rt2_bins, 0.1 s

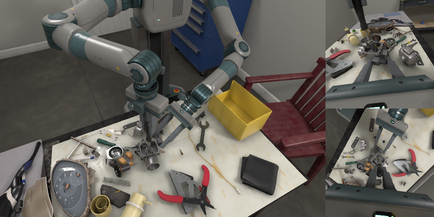R 686 -373 210, 0 0 -100, 89 46 0, 19. L 644 -317 50, 16 -84 -52, -98 -19 1, 54. Camera 1120 -538 815, -60 30 -74, 44 90 1

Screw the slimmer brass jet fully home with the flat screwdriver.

0 128 128 128 128 127 132 255 128 128 128 128 128 128 159
